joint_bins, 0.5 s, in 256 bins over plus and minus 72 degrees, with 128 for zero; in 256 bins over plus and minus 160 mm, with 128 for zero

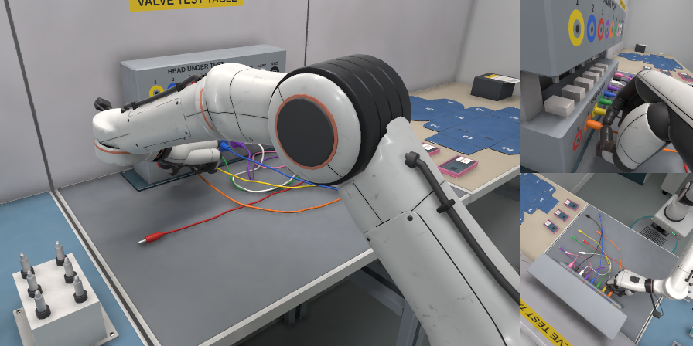R joints -18 40 74 -89 74 118, 856 32 900, 56 -16 -81, 12 -95 27, 0, tips 24 56 155, 27 76 157, 9 62 98, -14 58 87, -30 57 79. Torso joints 357. Base. Camera 37 313 1312, 77 -45 -45, -49 -87 1

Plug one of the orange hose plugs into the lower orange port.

128 121 136 128 128 129 5 128 119 129 127 138 129 128 128 130 128 128 131 128 127 130 128 128 128 128
